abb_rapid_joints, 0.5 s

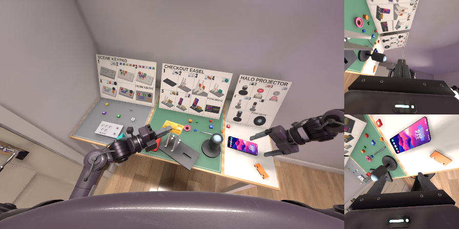R joints 14 91 -41 96 -56 28 -44, 367 -406 165, 6 51 -86, -61 -66 -44, 90. L joints -22 16 -4 119 -50 2 -69, 407 13 254, 50 -86 -9, 17 0 98, 0. Torso joints 853. Base. Head 0 54. Camera 126 -2 754, 58 0 -81, 0 -100 0
T_ROB_R: MoveAbsJ [14.3,90.6,-40.8,96.4,-56.3,27.9,-44.4], vmax, fine, tool0;
T_ROB_R: g_MoveTo 89.7;
T_ROB_L: MoveAbsJ [-22.0,15.6,-3.5,118.5,-50.2,2.0,-69.3], vmax, fine, tool0;
T_ROB_L: g_MoveTo 0.0;
Set_torso [852.9];
Set_base [0.0,0.0,0.0];
Set_head [0.1,54.3];

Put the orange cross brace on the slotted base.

T_ROB_R: MoveAbsJ [14.1,79.6,-43.0,80.3,-68.1,16.2,-33.9], vmax, fine, tool0;
T_ROB_L: MoveAbsJ [-22.1,15.7,-3.5,118.5,-50.2,2.1,-69.3], vmax, fine, tool0;
T_ROB_L: g_MoveTo 0.4;
Set_base [0.0,-0.1,0.0];
